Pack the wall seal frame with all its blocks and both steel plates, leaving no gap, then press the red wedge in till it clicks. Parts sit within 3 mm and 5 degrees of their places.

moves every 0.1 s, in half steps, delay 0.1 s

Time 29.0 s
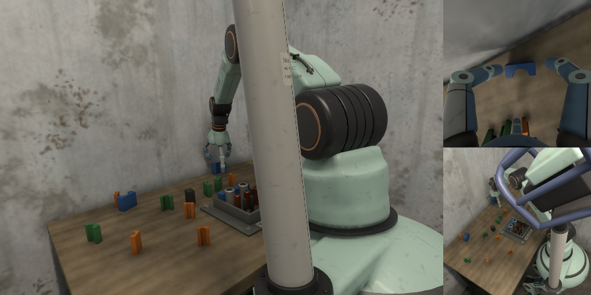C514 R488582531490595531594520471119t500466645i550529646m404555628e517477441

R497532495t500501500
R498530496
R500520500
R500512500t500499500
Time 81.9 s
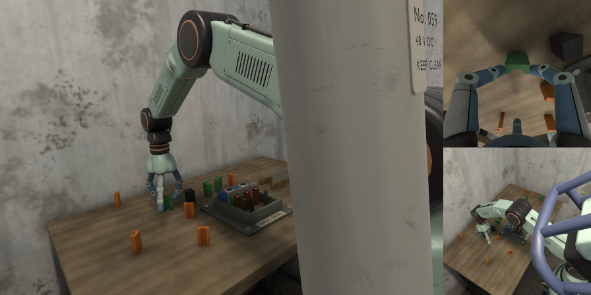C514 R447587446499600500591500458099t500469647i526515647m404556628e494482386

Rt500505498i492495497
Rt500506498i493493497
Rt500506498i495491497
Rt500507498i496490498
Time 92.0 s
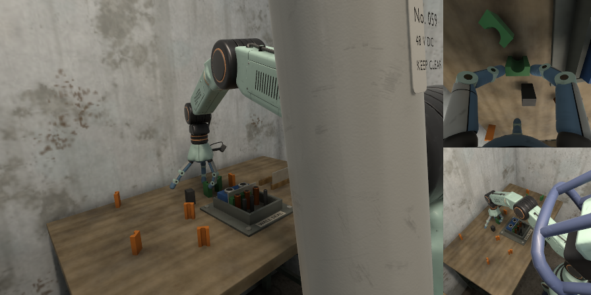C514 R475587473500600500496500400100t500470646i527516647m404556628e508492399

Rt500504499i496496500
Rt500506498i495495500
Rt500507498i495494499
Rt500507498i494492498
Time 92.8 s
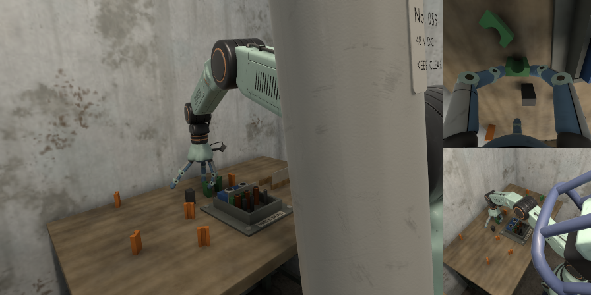C514 R475587473500600500496500400097t500471646i525515648m404556628e508492399

R500440500
R503420497500504500500
R518420492500518500500
R537436482497534500500
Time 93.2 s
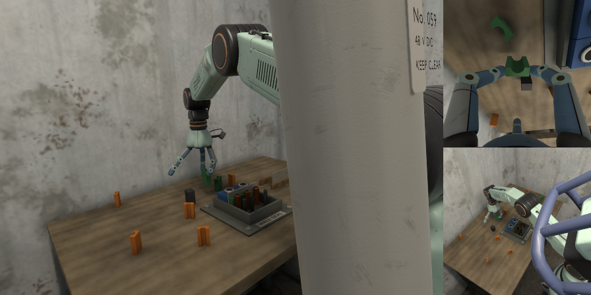C514 R476573473500600501493501400097t500471646i525515648m404556628e509486397

R565462469497558500500
R588484457497582500500
R600496450497594500500
R602500448497596500500
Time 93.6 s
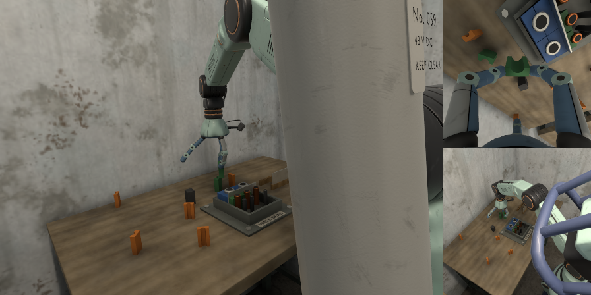C514 R491566465499600500446499416097t500471646i525515648m404556628e516470391

R602502448497596500500
R592502453496588499500
R569502464496564499500
R544502477497542497500
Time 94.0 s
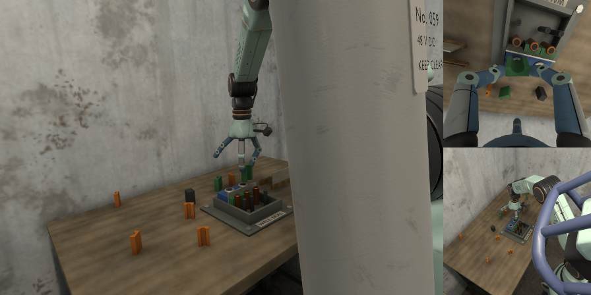C514 R512566455497600499405497469097t500471646i525515648m404556628e526457384

R522502490498522499500
hold
hold
hold
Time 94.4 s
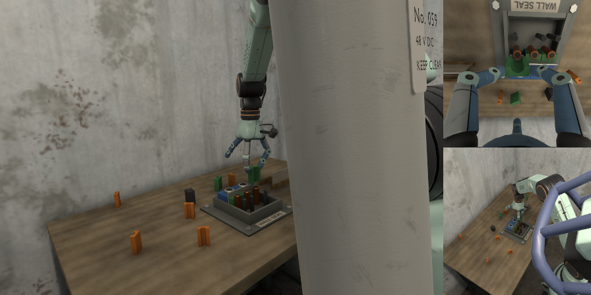C514 R516567453498600499402497483097t500471646i525515648m404556628e529455383

R499510502
R497522503500500500500
R496520505
R496512505
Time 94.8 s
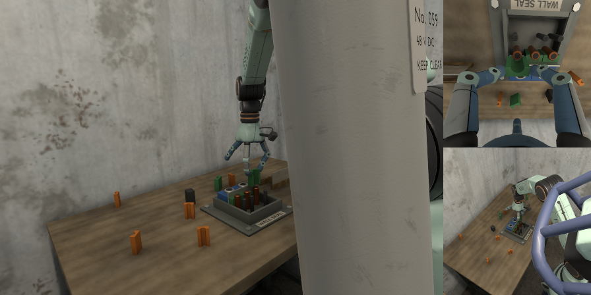C514 R516570453498600499402497482097t500471646i525515648m404556628e528457384

R497514503
R500522500
R500526497
R500530497
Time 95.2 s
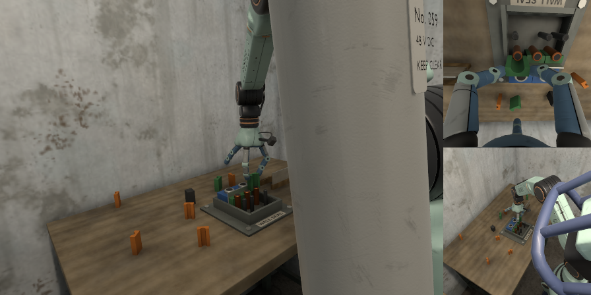C514 R516574454498600499402497482097t500471646i525516648m404556628e528459386

R500532500
R500530500
R500518500
hold
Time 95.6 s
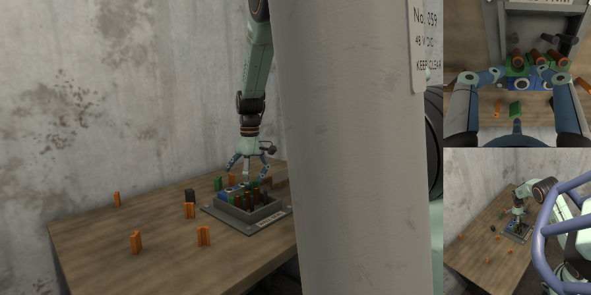C514 R516580454498600499402497482097t500471646i525516648m404556628e527462388

hold
hold
Rt500494500i505503500
Rt500492500
hold
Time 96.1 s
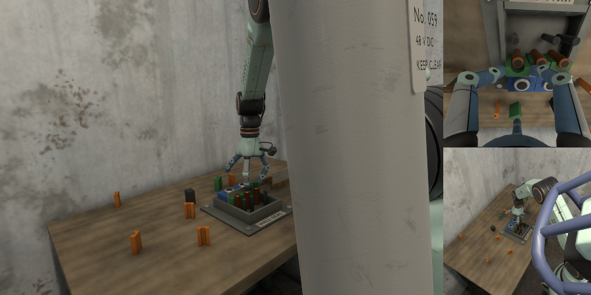C514 R516580454498600499402497482098t500470646i525516648m404556628e527462388

Rt500497500i504502500
Ri502501499
Ri501500499
hold
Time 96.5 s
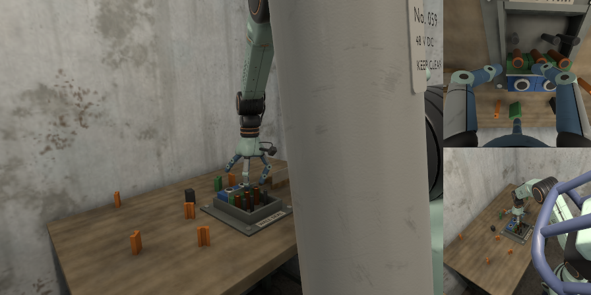C514 R516580454498600499402497482106t500464646i531519648m404556628e527462388

Rt500501500
hold
Rt500501500
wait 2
R503488503500504500500t500499501
R509476508500510500500
R531470522500530500500
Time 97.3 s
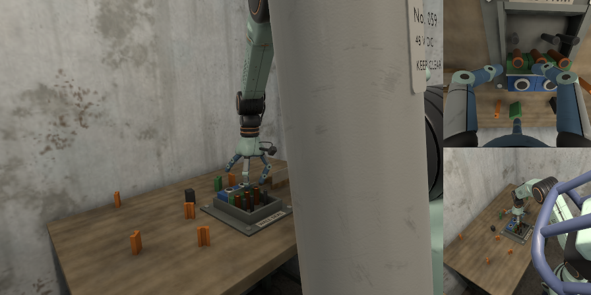C514 R516579454498600499401497483105t500465646i531518647m404556628e528462388

R556472539498550499500
R579482556498572499500
R595494568500586497500
R599502569498588496500
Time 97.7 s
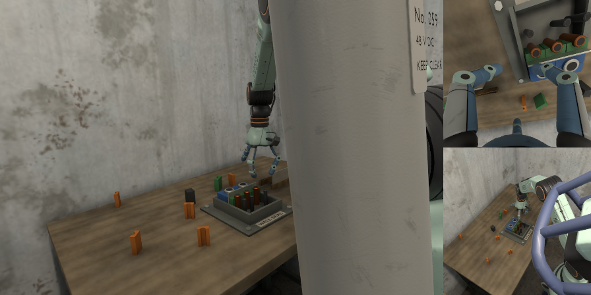C514 R527574462498600499402498520106t500464647i531518647m404556628e533463390

R598504567501584496500
R589508562501566496500
R577512555501544498500
R553512536501522498500
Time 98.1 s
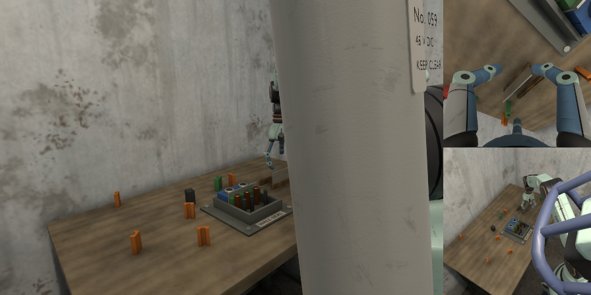C514 R548574477500600499431500572106t500464647i531518647m404556628e544474399

R531510522
R513504509
R503502503
hold
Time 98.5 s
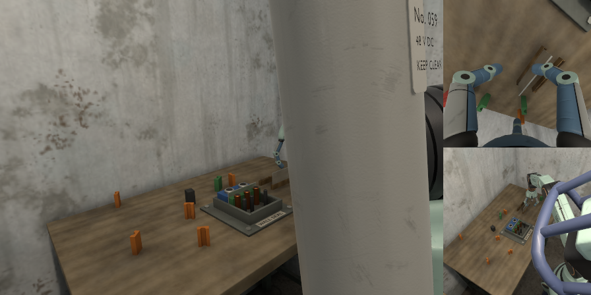C514 R556577482500600500438500579106t500464647i531518647m404556628e548481402

hold
R500500500
Rt500489500i511506500m505497505
Rt500467500i527515500m516490514
Rt500473500i525514500m521488516
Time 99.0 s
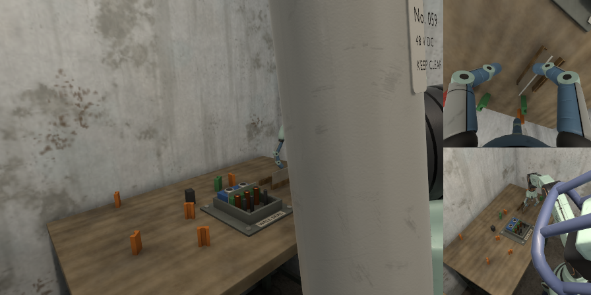C514 R556577483500600500438500578112t500458647i535521647m406555630e548481402

Rt500470496i519511500m518490513
Rt500468489i513507499
Rt500472490i511506499
Rt500479491i510506499
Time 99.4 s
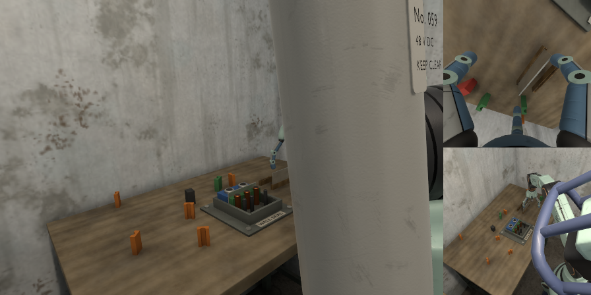C514 R556577483500600500438500578142t500417642i560535648m425544644e548481402

Rt500486492i509505498
Rt500488493i509505498
Rt500488492
Rt500490493
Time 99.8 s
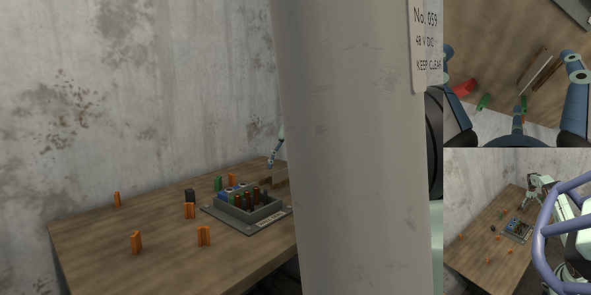C514 R556577483500600500438500578142t500397632i572542646m426543645e548481402

hold
hold
R500508500
R500518500
